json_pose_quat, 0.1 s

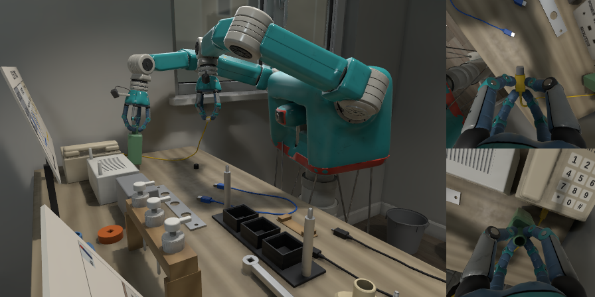R 638 -122 146, 16 13 -98, -11 -98 -15, 16, tips 0 -16 123, 14 0 123, 0 14 123, -15 0 123. L 399 -15 192, 4 21 -98, 85 50 14, 16, tips 0 17 123, 18 0 123, 0 -13 122, -12 0 122. Base. Camera 551 941 351, -20 -94 -27, -98 21 -1
{"right": {"position": [0.638, -0.122, 0.146], "rotation": [0.069, -0.993, 0.062, -0.078], "gripper": 0.016, "thumb": [0.000, -0.016, 0.123], "index": [0.014, 0.000, 0.123], "middle": [0.000, 0.014, 0.123], "ring": [-0.015, 0.000, 0.123]}, "left": {"position": [0.399, -0.015, 0.192], "rotation": [0.033, -0.489, -0.866, -0.101], "gripper": 0.016, "thumb": [0.000, 0.017, 0.123], "index": [0.018, 0.000, 0.123], "middle": [0.000, -0.013, 0.122], "ring": [-0.012, 0.000, 0.122]}, "base": [0.000, 0.000, 0.000]}

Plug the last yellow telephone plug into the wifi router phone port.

{"right": {"gripper": 0.001, "thumb": [0.000, -0.007, 0.118], "index": [-0.002, 0.004, 0.114], "middle": [-0.001, 0.003, 0.118], "ring": [0.000, 0.004, 0.115]}, "left": {"position": [0.431, -0.014, 0.193], "rotation": [0.017, -0.587, -0.803, -0.103], "gripper": 0.001, "thumb": [0.000, 0.012, 0.121], "index": [0.010, 0.000, 0.120], "middle": [0.000, -0.007, 0.119], "ring": [-0.007, 0.000, 0.119]}}
